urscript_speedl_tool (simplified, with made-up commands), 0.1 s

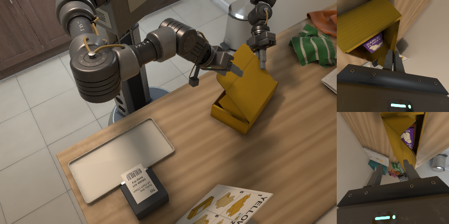R 176 716 622, 68 72 13, -66 52 55, 57. L 320 826 742, -3 46 -89, 50 -77 -41, 5. Base. Camera 1825, -4 83 55, 100 5 0

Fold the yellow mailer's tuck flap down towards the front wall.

right: speedl(in_tool([-0.193, 0.019, 0.094, 0.13, 0.16, -0.11]), a=5)
right: rq_move(123)
left: speedl(in_tool([0.000, 0.000, 0.000, 0.00, 0.00, 0.00]), a=5)
left: rq_move(244)
set_base([0.000, 0.000, 0.00])
